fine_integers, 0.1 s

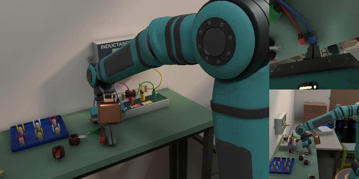R 570 -14 17, -39 17 -91, -41 -91 0, 2. Camera -65 363 488, 74 -56 -37, -63 -78 -6
57030,-1441,1684,-29164,6168,6496,213

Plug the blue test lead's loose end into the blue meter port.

56803,-1336,1698,-28993,6668,6471,34
